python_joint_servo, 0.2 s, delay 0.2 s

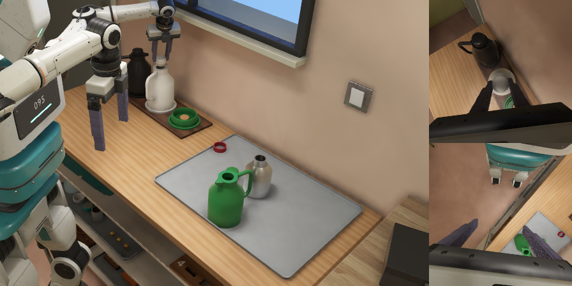R joints 136 17 -99 90 -47 95 -108, 371 -33 434, 0 0 -100, 0 100 0, 128. L joints 72 103 -67 73 -107 98 95, 202 778 250, -20 26 -94, 80 60 0, 44. Torso joints 394. Base. Camera 836 -930 1107, -18 80 -58, 97 25 5
right.servo_j([2.366, 0.293, -1.731, 1.574, -0.813, 1.659, -1.888])
right.gripper.move(0.128)
left.servo_j([1.252, 1.799, -1.170, 1.273, -1.866, 1.715, 1.661])
left.gripper.move(0.044)
torso.move(0.394)
base.move(0.000, 0.000, 0.000)

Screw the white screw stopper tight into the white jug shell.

left.servo_j([1.236, 1.808, -1.218, 1.272, -1.842, 1.655, 1.671])
left.gripper.move(0.034)
